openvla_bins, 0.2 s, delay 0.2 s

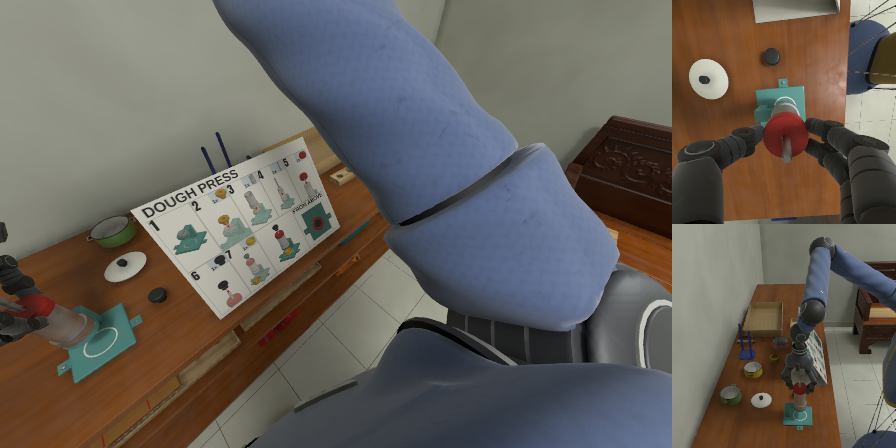R -525 142 376, -1 69 73, 60 59 -55, 49, tips 0 -35 176, 15 36 178, -15 37 178. Base. Camera 1353, 0 -69 -73

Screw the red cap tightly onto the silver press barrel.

129 129 128 128 180 183 58 128 128 128 128 128 128 128 128 128 128 128 128
